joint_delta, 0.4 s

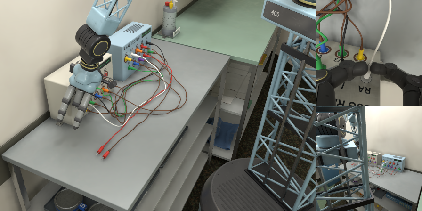R joints 18 65 0 86 -36 22 -29, 788 -296 103, 11 -26 -96, 73 68 -10, 2, tips 0 -14 157, 30 112 166, 0 11 160, -30 112 167. Torso joints 755. Base. Camera 1048 683 790, -42 -71 -57, -87 48 4

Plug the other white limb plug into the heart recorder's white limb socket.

R502501503494500504496498t500523484i500487508m500466473r500487508 B500500500
